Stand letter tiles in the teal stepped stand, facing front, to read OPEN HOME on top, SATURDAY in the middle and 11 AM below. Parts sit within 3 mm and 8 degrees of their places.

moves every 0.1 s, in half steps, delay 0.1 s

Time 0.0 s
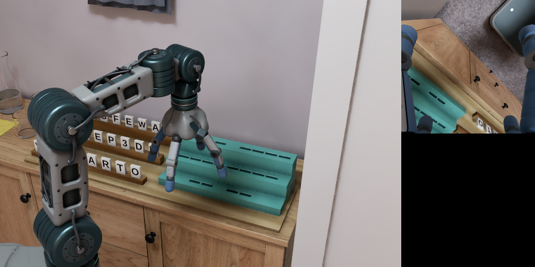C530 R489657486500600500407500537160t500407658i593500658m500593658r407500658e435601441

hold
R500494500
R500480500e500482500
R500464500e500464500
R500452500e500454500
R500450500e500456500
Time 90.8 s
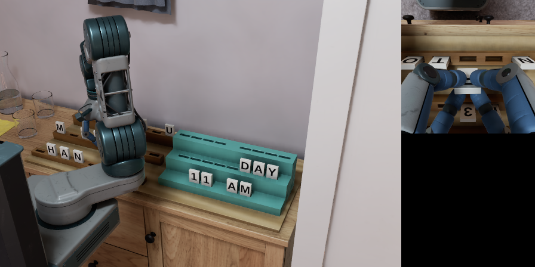C530 R420692570500600500463500593015t500484657i517500657m500517657r482500657e444587514

R557490489
R572488486503502500500
R589486481
R601484478501500498500
R606484479501500498500
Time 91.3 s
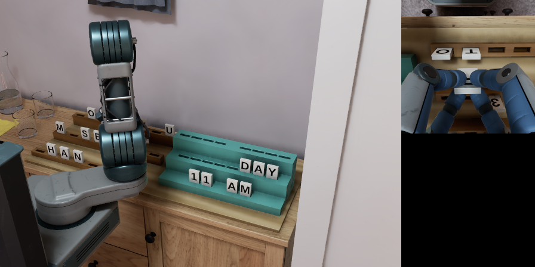C530 R441688566500600502463498593015t500484657i517500657m500517657r482500657e449587503

R607484481
R609484479501500498500
R609484479502500497500
R607484481
R606484479501502498500
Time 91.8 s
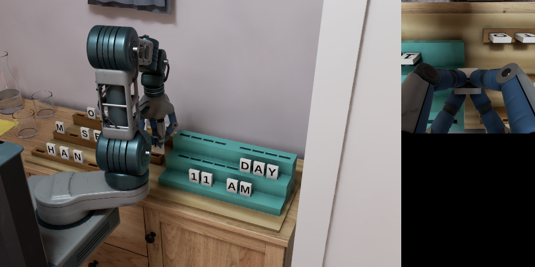C530 R469684561501600504463497593015t500484657i517500657m500517657r482500657e452587496

R607486481501502498500
R609486479502500497500
R609486479e533506503
R606486479
R604490478501502498500
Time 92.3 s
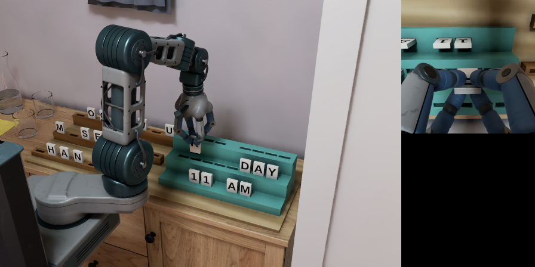C530 R498680555501600505463496593015t500484657i517500657m500517657r482500657e459588497

R601492483504502498500
R586494484
R570498486
R547502492502500497500
R529504495
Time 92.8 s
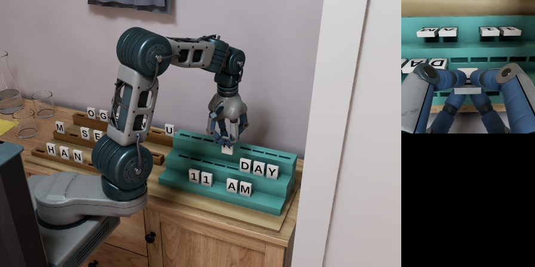C530 R519679551502600507464494593015t500484657i517500657m500517657r482500657e468591500

R515502497
hold
hold
hold
hold
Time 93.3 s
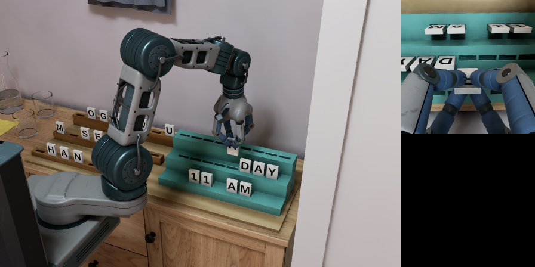C530 R521680551503600508464494593015t500484657i517500657m500517657r482500657e469591500

hold
R500520500
R500540500
R500548500
R500544500
R500534500
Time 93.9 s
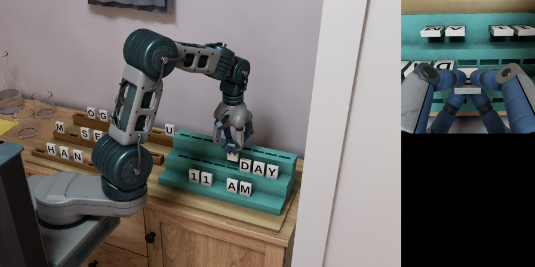C530 R521687551502600507464494593015t500484657i517500657m500517657r482500657e472593502

R500526500
R500520500
R500516500
R500512500t500506498m500488494r511500495
R500510500
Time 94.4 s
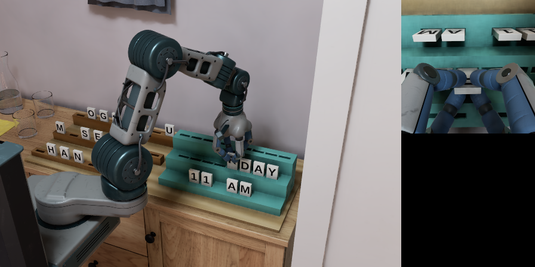C530 R521694551502600508464494593015t500484657i517500657m500517657r482500657e473594504

R500506500
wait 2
Rt500504498i492500496m500491496r508500496
Rt500502500i497500499m500497499r503500499
Rt500499500i501500500m500501500r499500500
Rt500497500i503500500m500503500r497500500
Rt500496500i504500500m500504500r496500500
Rt500497500
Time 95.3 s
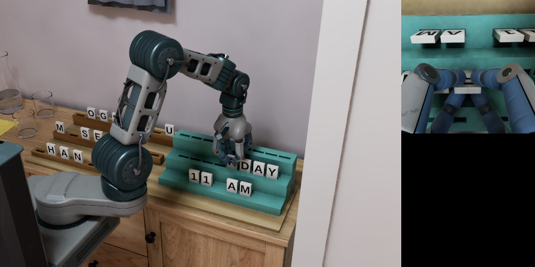C530 R521695551503600508464494593019t500481658i519500657m500520657r480500657e473594504

hold
Rt500498500r501500500
Ri501500500r501500500
hold
R498498499t500498500i503500500m500502500r498500500
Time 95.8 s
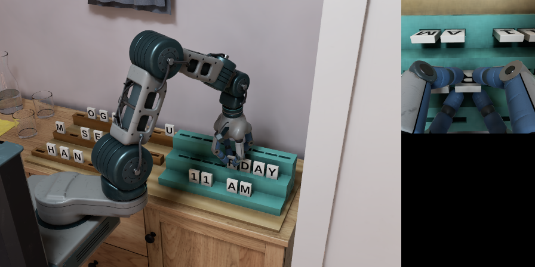C530 R521695551503600508464494593025t500478658i522500657m500522657r478500657e473594504

R498496499
R498490499t500497500i504500500m500504500r496500500
R500484500
R500478500t500498500m500502500
R496472505
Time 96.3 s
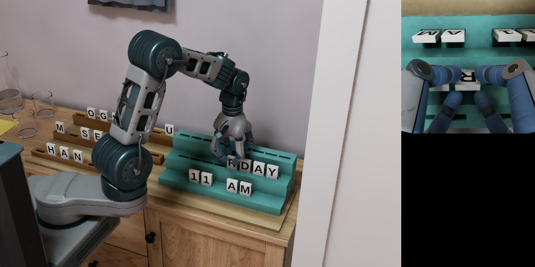C530 R521692551503600508464494593032t500475658i526500657m500526657r475500657e472593503

R490468513499500502500
R475476531
R459486552497500500500
R444494568497500500500
R437496575497500500500
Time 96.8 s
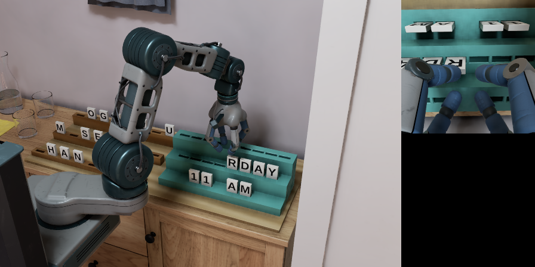C530 R515686559502600506464495593033t500474658i526500658m500526657r474500657e468592507

R435498579
R435498579499500502500
R435500579499500502500e488508547
R437500580497498500500e489510550
R436502577
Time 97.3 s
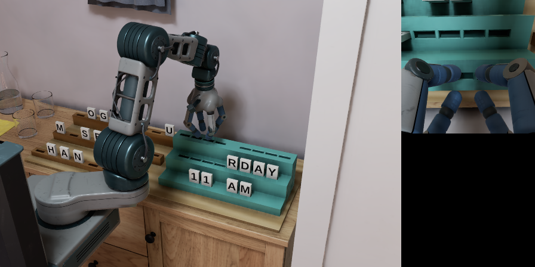C530 R497686580502600504464496593033t500474658i526500658m500526657r474500657e464593520

R436502577499500502500
R436504577499500502500
R438504578499500502500
R437508575
R440508572499500502500
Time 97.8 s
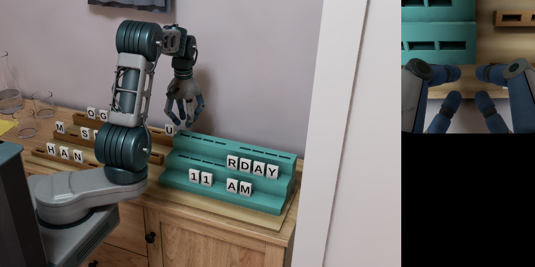C530 R480687600501600502464498593033t500474658i526500658m500526657r474500657e459596536

R449508561
R460508550497498500500
R473506534
R483506522
R491502511
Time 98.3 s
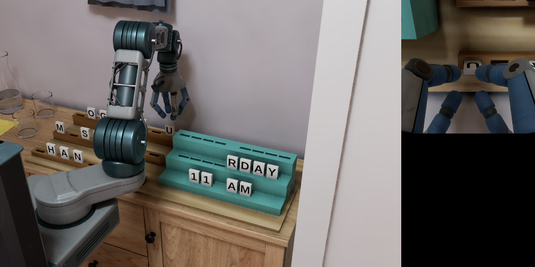C530 R469689614500600500463500593033t500474658i526500658m500526657r474500657e455600547

hold
R500500500
hold
R500504500
R500522500
R501544498
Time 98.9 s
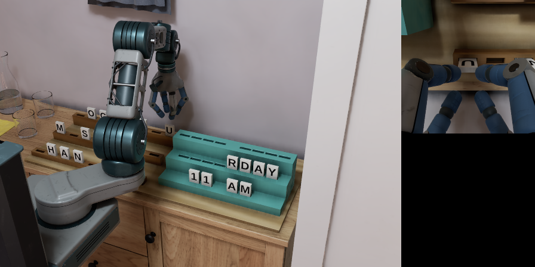C530 R469690615500600501463500593033t500474658i526500658m500526657r474500657e455601548

R501554498
R500552497t500505500i495500500m500495500r504500500
R498538499
R500526500t500506500i495500500m500495500r504500500
Rt500506500i495500500m500495500r504500500
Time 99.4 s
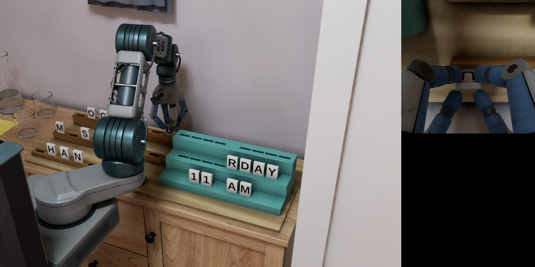C530 R469702614500600500463500593025t500478658i523500658m500522658r477500657e456604551

R500504500t500506500i495500500m500495500r504500500
Rt500506500i495500500m500495500r504500501
Rt500500499i495500500m500499500r500500501
Rt500504498i496500498m500495498r504500498
R500500500t500507496i492500495m500490495r509500495
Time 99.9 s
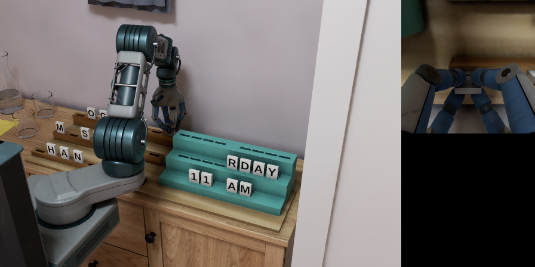C530 R469703614500600500463500593017t500483658i518500658m500519658r480500658e456604552

R500494500t500509496i489500493m500486493r513500493
R501484498i489500494
R500468500
R500456500m500488494r511500495
R500446500
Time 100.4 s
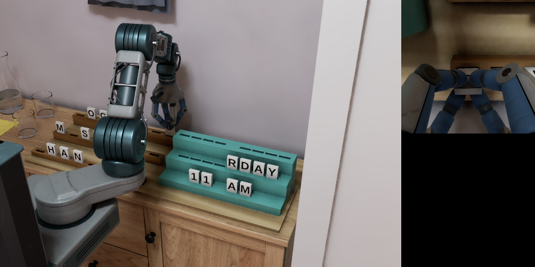C530 R469697614500600501463500593014t500484657i517500657m500518657r482500657e455602550

R500444500
R500450500
R500464500
R500480500
hold
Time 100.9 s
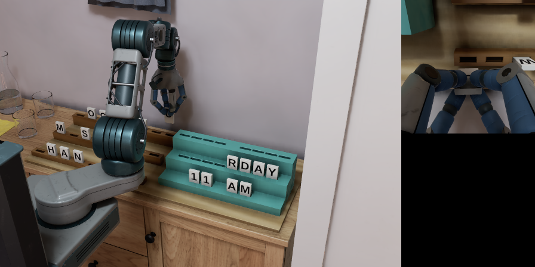C530 R469686614500600501463499593014t500484657i517500657m500517657r482500657e454599547

hold
hold
R509492489
R519484477
R528478461503502500500e514490457
R535474449
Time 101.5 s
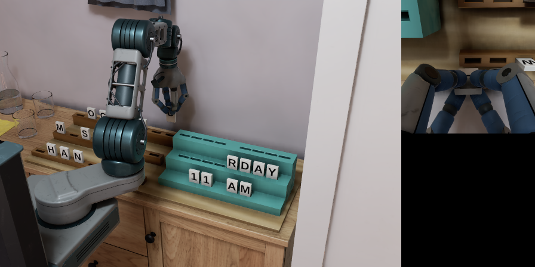C530 R472683610500600501463499593014t500484657i517500657m500517657r482500657e456597542

R548474433501500498500
R555476424501500498500
R559482419
R560486418503500500500
R560490418
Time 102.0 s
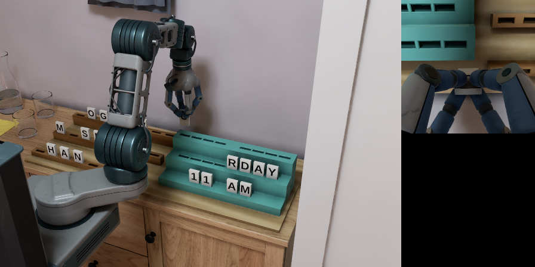C530 R486678590501600504464497593014t500484657i517500657m500517657r482500657e460592524

R559494416501502498500
R559498416501502498500
R560500418
R559502419501500498500
R555506424
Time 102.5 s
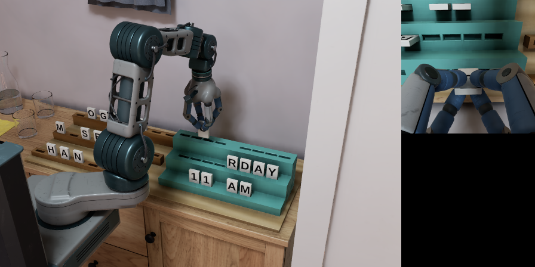C530 R502677568502600505464496593014t500484657i517500657m500517657r482500657e462590508

R548508433501500498500i491500496m499488494
R538510446501502498500
R526510464501502498500
R516508477
R509504489501500498500
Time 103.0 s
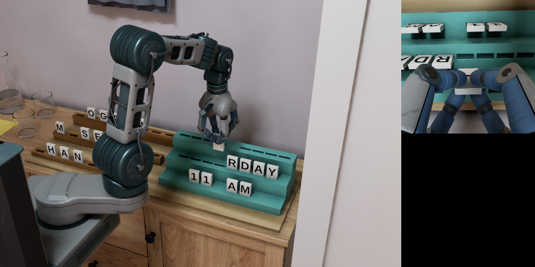C530 R511680555503600507465495593014t500484657i517500657m500517657r482500657e464590501

hold
hold
Rm499488493r511500494
Rm499488493
Rm499488494
